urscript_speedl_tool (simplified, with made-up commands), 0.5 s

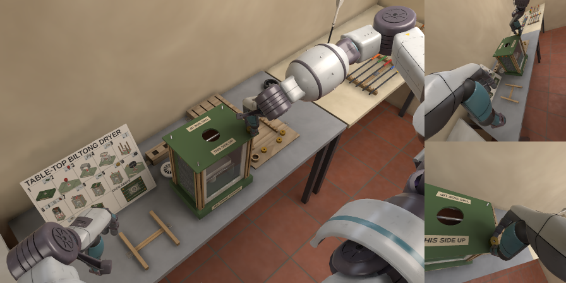R 135 943 891, 1 100 0, -18 0 98, 8, tips 17 38 153, 26 77 155, 9 55 87. L -253 802 372, 0 100 0, -8 0 -100, 77, tips 21 -9 154, 30 -106 155, 6 -107 154. Base. Camera 1241, 0 75 66, 100 0 0

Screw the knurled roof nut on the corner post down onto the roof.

right: speedl(in_tool([0.000, 0.000, 0.000, 0.00, 0.00, 0.00]), a=5)
right: rq_move(222)
right: set_thumb([-0.016, -0.029, 0.005])
right: set_index([0.007, 0.028, 0.006])
right: set_middle([0.000, 0.000, 0.000])
left: speedl(in_tool([0.000, 0.000, 0.000, 0.00, 0.00, 0.00]), a=5)
left: rq_move(91)
left: set_thumb([0.000, 0.000, 0.000])
left: set_index([0.000, 0.000, 0.000])
left: set_middle([0.000, 0.000, 0.000])
set_base([0.000, 0.000, 0.000])
